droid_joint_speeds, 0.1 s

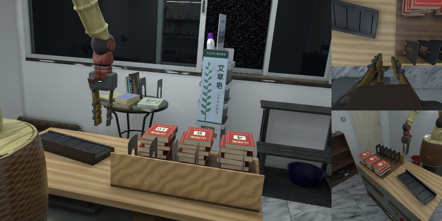R joints 27 7 35 108 2 30 -26, 439 -201 231, 1 1 -100, -5 -100 -1, 28. Torso joints 404. Base. Camera -595 -602 588, 95 15 -27, 17 -98 5

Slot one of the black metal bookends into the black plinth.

[0.05, 0.02, 0.00, -0.02, 0.00, 0.00, -0.04, 0.79, 0.000, 0.000, 0.000, 0.00]
